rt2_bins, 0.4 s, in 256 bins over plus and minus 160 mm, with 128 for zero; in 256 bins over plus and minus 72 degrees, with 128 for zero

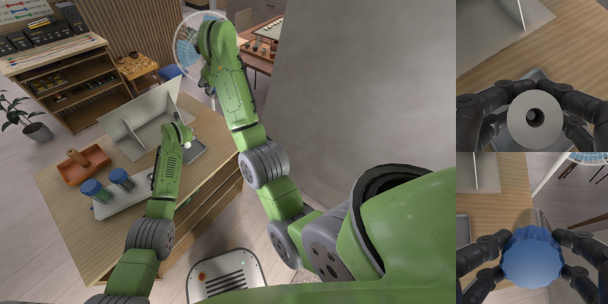R 685 -137 345, 60 -7 -80, 38 -85 36, 37, tips 19 -26 145, 18 27 145, -18 28 145, -18 -28 145. L 683 28 106, 66 -7 -75, -10 -99 0, 0, tips 18 11 142, 18 -4 140, -18 -23 146, -18 25 146. Base. Camera 105 -21 716, 56 -16 -81, -28 -96 0

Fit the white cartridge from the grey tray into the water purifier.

0 128 128 128 128 128 128 210 128 128 128 128 128 128 128 128 128 128 128 128 128 128 150 128 128 128 202 128 133 130 128 119 131 128 118 133 128 137 132 128 128 128
